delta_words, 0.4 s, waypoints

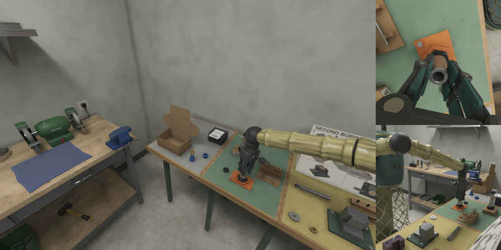R 314 637 573, 0 100 0, -95 0 -31, 27. Camera 724, 0 52 85, 100 0 0

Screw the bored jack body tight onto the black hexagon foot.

R right 0 cw 43 close 27
